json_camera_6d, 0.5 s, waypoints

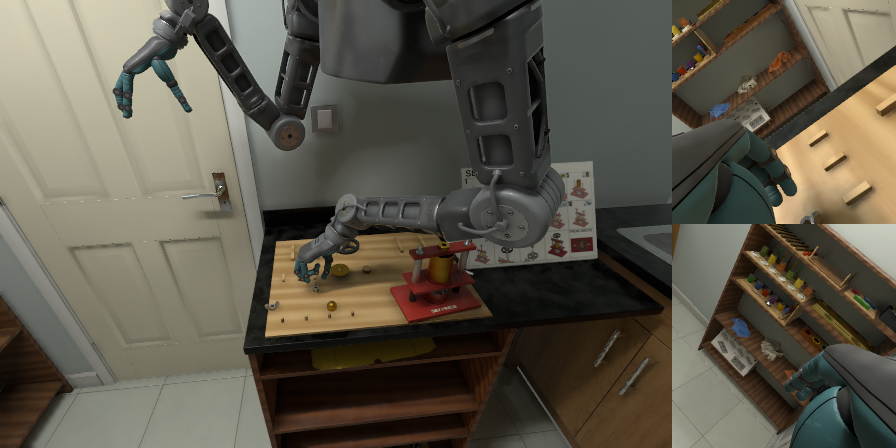R -382 -245 663, 2 86 52, -94 20 -29, 96, tips 15 -12 123, 21 106 124, 4 106 125, -13 107 122. L -55 139 830, 2 86 51, 100 -7 6, 28, tips 15 -25 124, 24 -68 126, 6 -68 126, -10 -40 66. Base. Camera 1465, -2 -86 -51
{"right": {"position": [-0.382, -0.245, 0.663], "rotation": [0.350, 0.477, -0.806, -0.936, 0.197, -0.290], "gripper": 0.096, "thumb": [0.015, -0.012, 0.123], "index": [0.021, 0.106, 0.124], "middle": [0.004, 0.106, 0.125], "ring": [-0.013, 0.107, 0.122]}, "left": {"position": [-0.055, 0.139, 0.830], "rotation": [-0.088, -0.509, 0.856, 0.996, -0.066, 0.063], "gripper": 0.028, "thumb": [0.015, -0.025, 0.124], "index": [0.024, -0.068, 0.126], "middle": [0.006, -0.068, 0.126], "ring": [-0.010, -0.040, 0.066]}, "base": [0.000, 0.000, 0.000]}

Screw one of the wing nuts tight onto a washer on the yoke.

{"right": {"position": [-0.382, -0.245, 0.663], "rotation": [0.351, 0.476, -0.806, -0.936, 0.197, -0.291], "gripper": 0.096, "thumb": [0.015, -0.012, 0.123], "index": [0.021, 0.106, 0.124], "middle": [0.004, 0.106, 0.125], "ring": [-0.013, 0.107, 0.122]}, "left": {"position": [-0.056, 0.167, 0.846], "rotation": [-0.093, -0.507, 0.857, 0.995, -0.065, 0.070], "gripper": 0.028, "thumb": [0.015, -0.025, 0.124], "index": [0.024, -0.068, 0.126], "middle": [0.006, -0.068, 0.125], "ring": [-0.010, -0.040, 0.066]}, "base": [0.000, 0.000, 0.000]}
